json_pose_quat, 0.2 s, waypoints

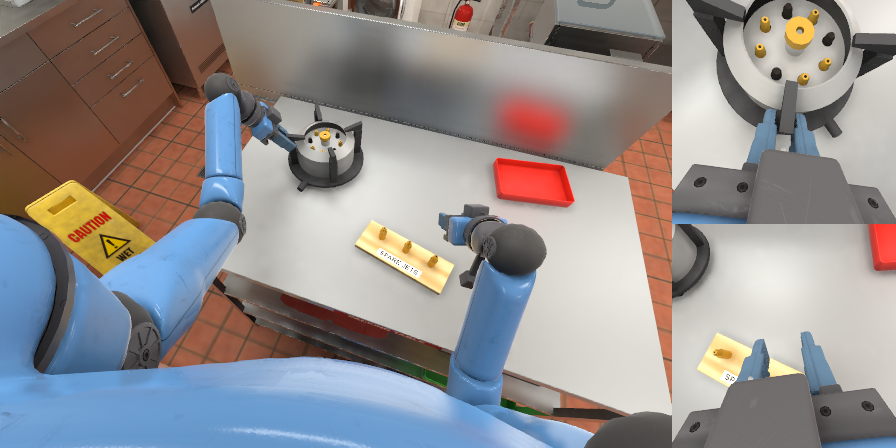R 482 -167 1057, 67 14 -73, 20 -98 0, 38. L 687 275 1002, 25 -50 -83, -90 -44 0, 20. Base. Camera 97 14 1606, 50 11 -86, 21 -98 0
{"right": {"position": [0.482, -0.167, 1.057], "rotation": [0.038, -0.926, -0.092, -0.363], "gripper": 0.038}, "left": {"position": [0.687, 0.275, 1.002], "rotation": [0.156, 0.812, -0.504, 0.250], "gripper": 0.020}, "base": [0.000, 0.000, 0.000]}

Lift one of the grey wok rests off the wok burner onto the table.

{"left": {"position": [0.687, 0.275, 1.008], "gripper": 0.010}}
